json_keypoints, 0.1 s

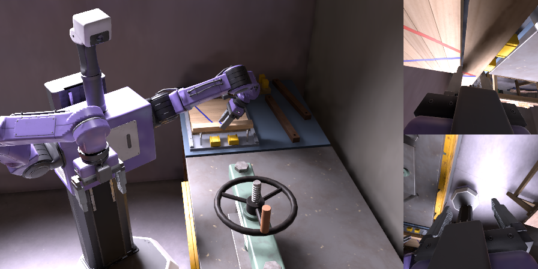R 470 -186 460, 0 0 -100, 0 -100 0, 94. L -28 616 90, -29 -50 -82, 86 -51 0, 37. Base. Camera 1263 -466 1197, -66 49 -57, 61 80 -1
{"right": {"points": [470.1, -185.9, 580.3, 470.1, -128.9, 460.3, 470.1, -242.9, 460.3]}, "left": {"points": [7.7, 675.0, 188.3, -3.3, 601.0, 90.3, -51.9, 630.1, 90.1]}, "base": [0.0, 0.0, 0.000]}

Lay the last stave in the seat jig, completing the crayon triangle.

{"right": {"points": [470.2, -186.5, 580.1, 470.3, -129.4, 460.2, 470.2, -243.4, 460.1]}, "left": {"points": [8.2, 674.4, 174.4, -7.5, 603.7, 75.9, -47.5, 627.6, 76.1]}}
